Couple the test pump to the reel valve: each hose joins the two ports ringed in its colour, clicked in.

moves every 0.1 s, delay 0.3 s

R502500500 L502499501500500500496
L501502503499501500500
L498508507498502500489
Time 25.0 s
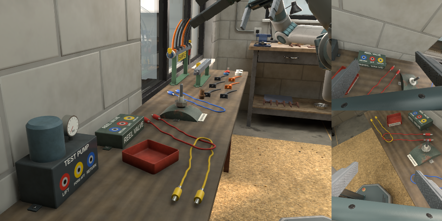C518 R600517588466568435435533569128e670532672 L526505482427555542519458589128e596511384

L492520514496504500500
L487532523493507499488
L482543530491510499500
L480550534489512499487
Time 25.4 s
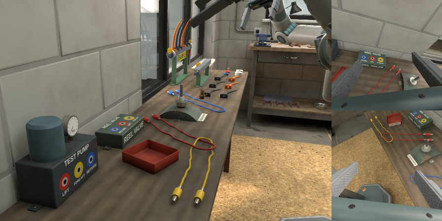C518 R600517589466568435435533569128e670531672 L525508484428556542521459589113e595512385

L479553536489513500500
L479553536489513500488
L479554536490513500500
L478554536490513500488
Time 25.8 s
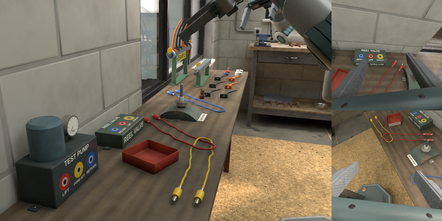C518 R600517588466568435435533569128e670531672 L518523494434561544531469590088e585514389

L478555536490513500500
L478554536490514500488
L478555536491514500500
L479555536491514500492
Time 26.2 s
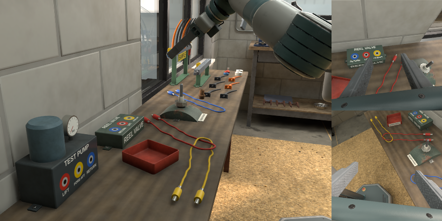C518 R600517588466568435435533569128e670531672 L510540505441566546544479587064e573519396

L479555535492514500500
L479555535492515500500
L479555535492515500500
L480555534492515500500
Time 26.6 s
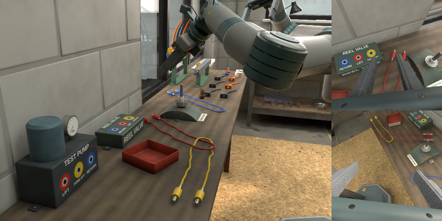C518 R600517588466568435435533569128e670531672 L503558517449572547557488581044e561528405

L481555533493515500500e475536535
L482554531493515501500e478533534
L484550528494515501500
L487545525495515501500
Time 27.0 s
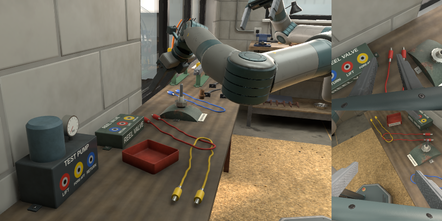C518 R600517588466568435435533569128e670531672 L495576528457576549570494571044e552539416

L490537519496513501500
L494527514497510501500
L497517508498506501500
hold
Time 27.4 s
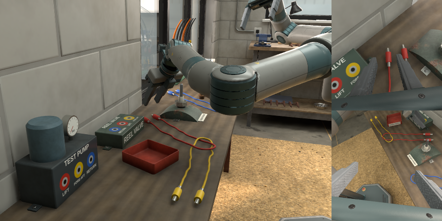C518 R600517588466568435435533569128e670531672 L490591536465579551581498558044e548547424

hold
hold
hold
hold
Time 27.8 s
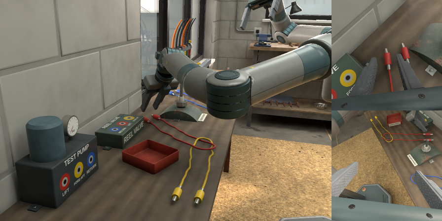C518 R600517588466568435435533569128e670531672 L489596538467580551584500554044e547549426

hold
L502499501
L503499501
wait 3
L500504502500500500495
L498511505499500500488
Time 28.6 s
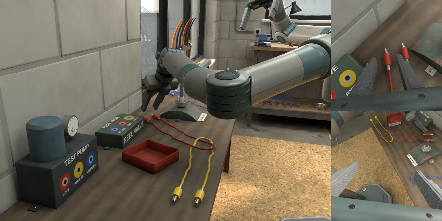C518 R600517588466568435435533569128e670531672 L489596539467580551584500554044e547549426

L496521508
L494528511
L495530510500499500500
L497528507
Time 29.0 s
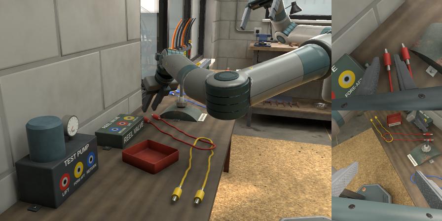C518 R600517588466568435435533569128e670531672 L488599540468580551584500554032e546551428

L499522504
L500515502500500500497
L501508501500500500497
hold
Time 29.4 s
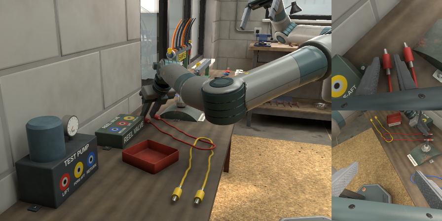C518 R600517588466568435435533569128e670531672 L486608542467580550584500554032e545555431

hold
L502500500500500500471
hold
hold
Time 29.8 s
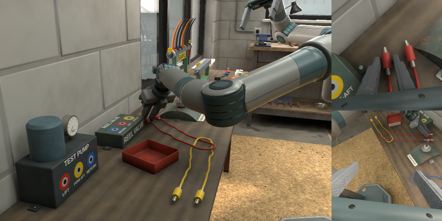C518 R600517588466568435435533569128e670531672 L486610543468580550584500554029e545556431

hold
L502499500
L502494500
L502486500
L501472501
L501461501
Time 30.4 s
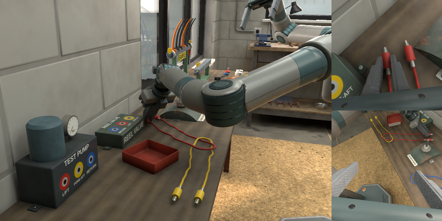C518 R600517588466568435435533569128e670531672 L486610543468580550584500554017e545556431

L502458501
L502464500
L502476500
hold
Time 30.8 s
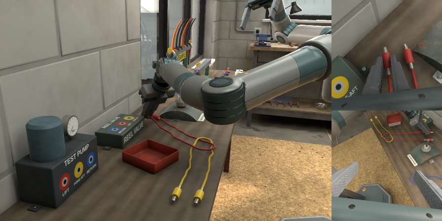C518 R600517588466568435435533569128e670531672 L486601543468580550584500554017e545552431

hold
hold
hold
L501492497499499501500
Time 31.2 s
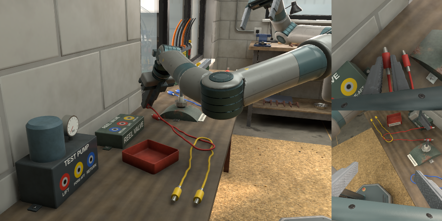C518 R600517588466568435435533569128e670531672 L486594543468580550584500554017e544551431

L501484492498498501500
L499470483497496501500
L498459473496494500500
L497454462496493500500
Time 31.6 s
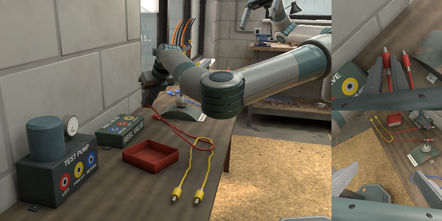C518 R600517588466568435435533569128e670531672 L486592542467580550584501555017e544550431

L496456452495492501500
L495463442495492501500
L494470436495492501500
L493478431495492501500
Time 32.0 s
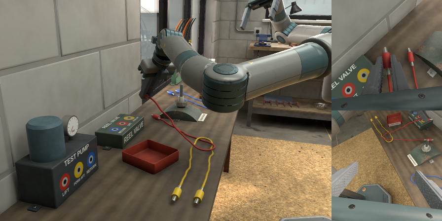C518 R600517588466568435435533569128e670531672 L485579531463582544579504561017e545543426

L493483429495491502500
L492488428495491502500
L492492427495491502500
L492495426495491502500
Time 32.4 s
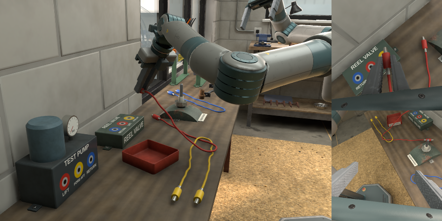C518 R600517588466568435435533569128e670531672 L482571510458584536573508567017e553535414

L492497426495492503500
L492500426494492503500
L491502427495492503500
L491505427495491503500e526482482
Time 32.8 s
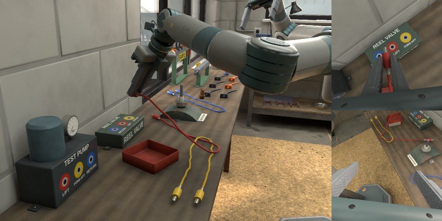C518 R600517588466568435435533569128e670531672 L479569486453584527566513574017e565525402

L490507427496491503500e525485484
L490509427496491504500e520489488
L490511428496491504500e517489491
L490513432496492504500e513483495
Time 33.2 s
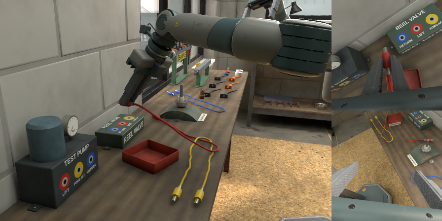C518 R600517588466568435435533569128e670531672 L475570463448584518559519579017e576516394

L491514437496492503500e508473501
L490516439496493504500e501468507
L489519438496493504500e497473509
L487523437496492505500e491486509
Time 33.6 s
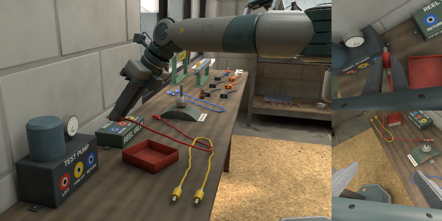C518 R600517588466568435435533569128e670531672 L471575440444582510550524583017e585509390

L486527438496492505500
L486531445496492505500
L486533454496492505500
L487534465496492505500
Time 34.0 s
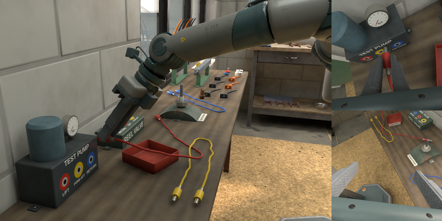C518 R600517589466568435435533569128e670531672 L467582421440580502542530586017e586500392

L488533473496492505500
L490530480497493505500
L493522486498495504500
L497515491498497503500
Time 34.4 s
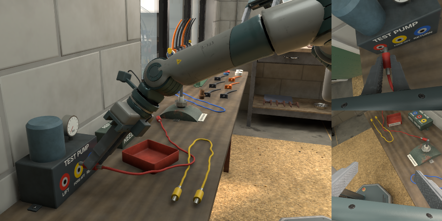C518 R600517588466568435435533569128e670531672 L462593407436577493533535588017e583503393

hold
hold
hold
L501500501500500500500
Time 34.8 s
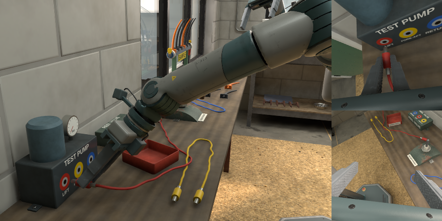C518 R600517588466568435435533569128e670531672 L459599403434574489528538588017e580507393

hold
hold
hold
L498500502
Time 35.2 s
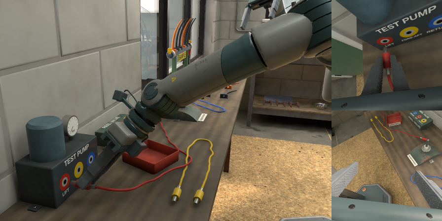C518 R600517588466568435435533569128e670531672 L459599403434574489527538588017e580507393

L493501504501499501500
L489501505
L487501506
L487500505
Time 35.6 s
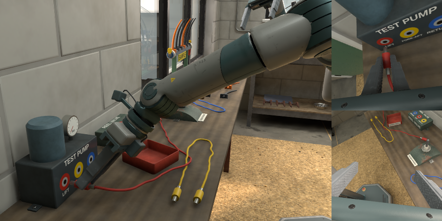C518 R600517588466568435435533569128e670531672 L458599404434574489527538589017e579508394

L486500506500501501500
L485499505500501502500
L483500506501501503500
L483500506501501504500
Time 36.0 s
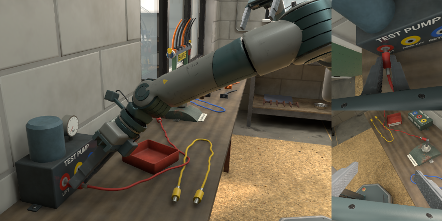C518 R600517588466568435435533569128e670531672 L453600405434574489526537589017e576512395

L481500506501502505500
L484500505
L485500504
L490500502501501504500
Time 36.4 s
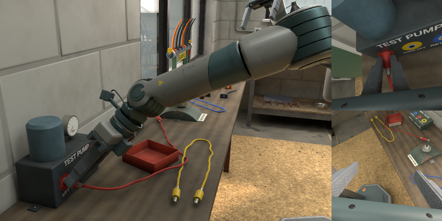C518 R601516588466568435435533569128e669531672 L451600406434574489527537589017e574514396

L496500501500500503500
L501499499500500502500
L506499499500500501500
L506499500
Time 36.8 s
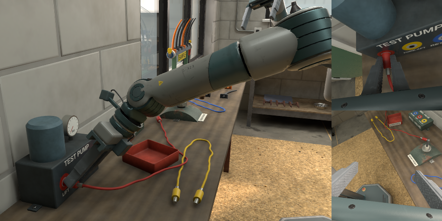C518 R601516588466568435435533569128e669531672 L451600406434574489527537589017e574514396

hold
hold
hold
hold
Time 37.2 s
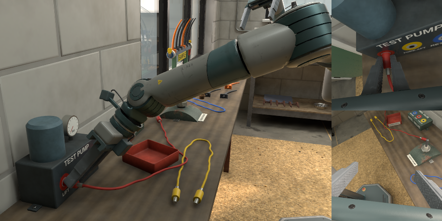C518 R600517588466568435436533569128e670531672 L451600406434574488526538589017e574512396

L504499501
L504499501500500500516
L505499500
hold
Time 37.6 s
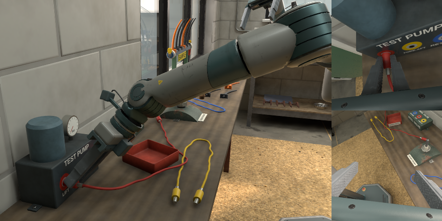C518 R600517588466568435435533569128e670531672 L451600406433574489526537589017e575512396

hold
L504498501
L507494502
L515485504e502502498
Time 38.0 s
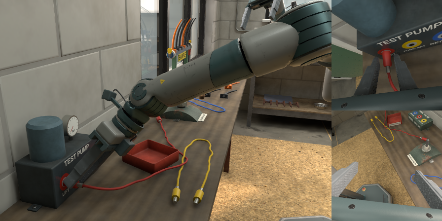C518 R601517588466568435435533569128e670531672 L452599405433574489526537589033e575512395

L523476507501499500500
L528469512504497499500
L529467518508494498500
L527469526513491497500
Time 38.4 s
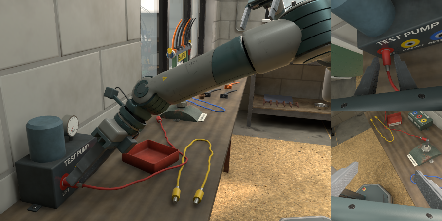C518 R600517588466568435435533569128e670531672 L455596406434574489526537589033e578509394

L524473534516489496500
L522479539518487496500
L521484543519486495500
L520488546519485495500
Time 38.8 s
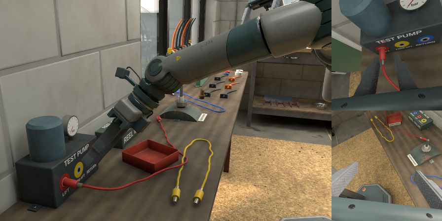C518 R600517588466568435435533569128e670531672 L464586414436577492519526595033e585503392

L519491548519484494500
L518494549519484494500
L517496549518484494500
L517497549518484494500e480523506
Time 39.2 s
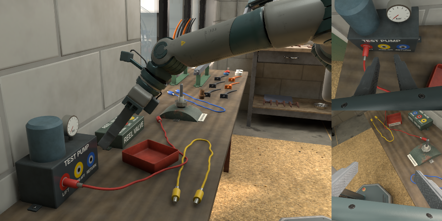C518 R600517588466568435435533569128e670531672 L470582428441581498503505600033e585502392

L516498549517484493500e478525507
L516499550517484493500e475528509
L516500549517484492500
L516501550517484492500
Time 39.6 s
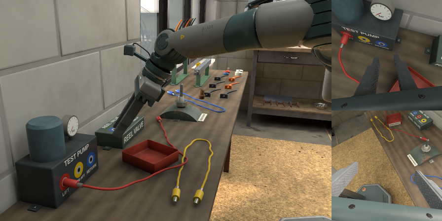C518 R600517588466568435435533569128e670531672 L475581443447585505485485598033e582506392

L516501549516483492500
L516502550516483491503
L516502550516483491500
L515502550516483491500
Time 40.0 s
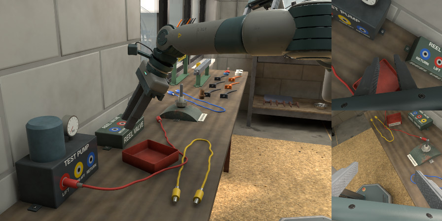C518 R600517588466568435435533569128e670531672 L479581459453588512466470589033e577512395

L515503550515483491500
L515504550514483490500
L515505550514483489500
L515505549514483489500
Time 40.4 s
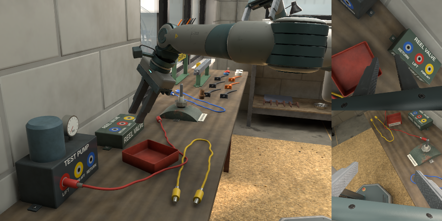C518 R600517588466568435435533569128e670531672 L484582475459589519446460574036e570519398

L515505549514482489500
L515505550513482489503
L514506550513482488500
L514506550513483488500
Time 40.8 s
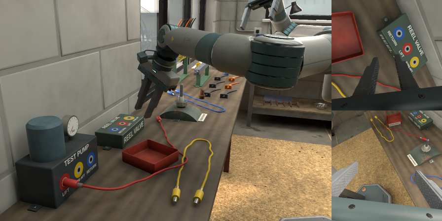C518 R600517588466568435435533569128e670531672 L488584491466591525428458555036e562528404

L514508549512483487500
L514508549512483487500
L514508550512483487500e478528533
L513509549511482487500
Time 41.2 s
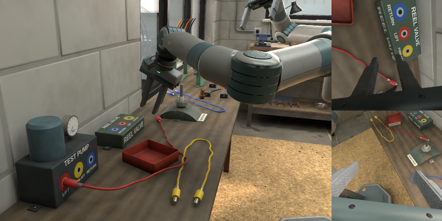C518 R600517588466568435435533569128e670531672 L492586507473591532414462534039e555537413

L513511547511482486500
L512512543510483486503
L511513539510483485500
L510514535510483485500
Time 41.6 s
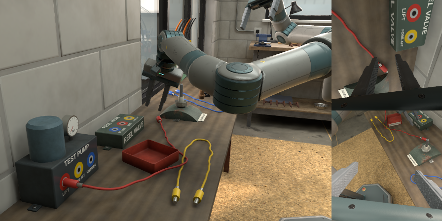C518 R600517588466568435435533569128e670531672 L496589523479590539404473511039e549545422

L509514532509484486500
L508512527508486487500
L506509521506489490500
L504506513504492493500
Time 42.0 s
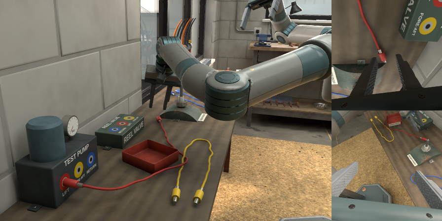C518 R600517588466568435435533569128e670531672 L499594535486588545401490491042e546551429

L503503507
hold
hold
hold
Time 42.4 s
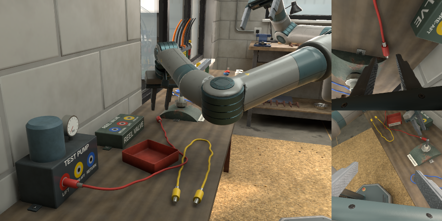C518 R600517588466568435435533569128e670531672 L500596540490587549402500480042e545555432

L501505503500501501496
L501511506500501501489
L500521510
L499527513
L499530512
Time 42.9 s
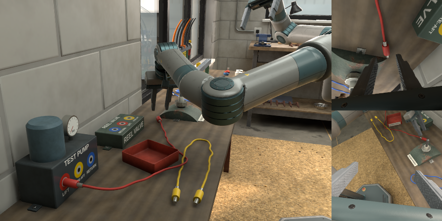C518 R600517588466568435435533569128e670531672 L500597541490587549402500480031e544555433

L500528509
L501522505
L502515503
hold
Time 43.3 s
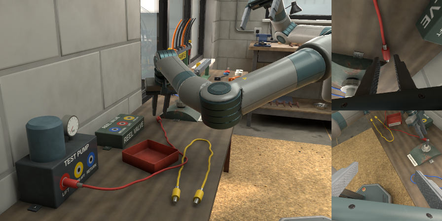C518 R600517589466568435435533569128e670531672 L499605544490587549402500481031e544560436

hold
L501501500
L501500500500501500469
hold
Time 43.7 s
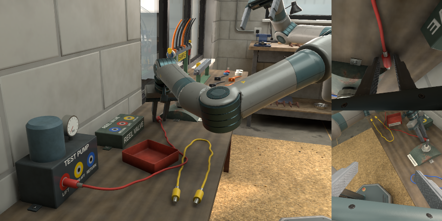C518 R600517588466568435435533569128e670531672 L499610545490587549402500481031e545562436

hold
hold
hold
hold
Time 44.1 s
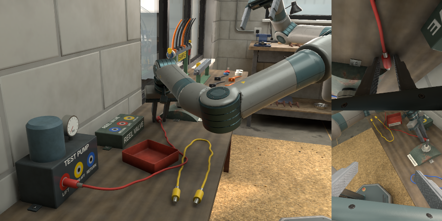C518 R600517588466568435435533569128e670531672 L499610545490587549402500481031e545562436

L502499500
L502494500
L502486500
L502472500
L502461500
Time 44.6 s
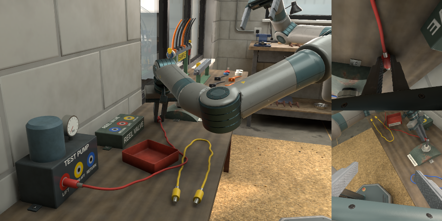C518 R600517588466568435435533569128e670531672 L499610545490587549402500482016e545562436

L502458500
L502464500
L502476500
hold
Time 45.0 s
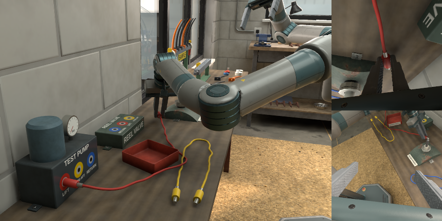C518 R600517588466568435435533569128e670531672 L499602545490586549402499481016e543558437

hold
hold
hold
L501496500499501502500
